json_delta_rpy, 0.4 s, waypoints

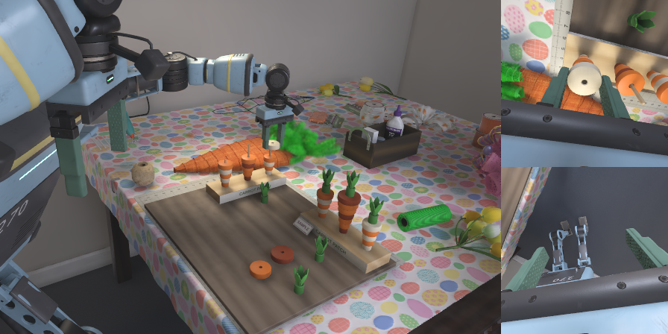R 378 -209 455, 0 0 -100, 0 -100 0, 110. L 552 570 155, 0 -1 -100, -75 -66 1, 44. Base. Camera 610 -663 704, -9 88 -46, 99 12 5

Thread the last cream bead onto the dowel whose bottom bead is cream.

{"right": {"position": {"x": 0.1, "y": -0.1, "z": -0.1}}, "left": {"position": {"x": -5.6, "y": 6.0, "z": -13.2}, "grip": 0.32}}
